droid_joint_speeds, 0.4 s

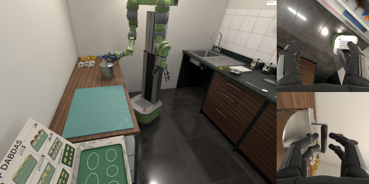R joints -40 -55 86 44 79 86 -106, 478 -164 216, 78 -55 -30, 27 -14 95, 27, tips 19 -18 146, 18 24 146, -18 25 147, -18 -18 146. L joints 44 -21 58 75 61 -149 106, 344 454 193, 0 0 -100, 0 -100 0, 126, tips 18 74 147, 18 -74 147, -18 -74 147, -18 74 147. Torso joints 822. Base. Camera 1250 1057 708, -61 -58 -54, -71 71 3

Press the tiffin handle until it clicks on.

[0.47, -0.01, 0.05, 0.81, 1.33, 0.31, -1.43, 0.79, 0.000, 0.000, 0.000, 0.000, 0.000, 0.000, 0.000, 0.000, 0.000, 0.000, 0.000, 0.000, 0.00, -0.05, 0.12, -0.09, -0.04, 0.04, -0.03, 0.00, 0.000, 0.000, 0.000, 0.000, 0.000, 0.000, 0.000, 0.000, 0.000, 0.000, 0.000, 0.000, -0.007, 0.000, 0.000, 0.000]
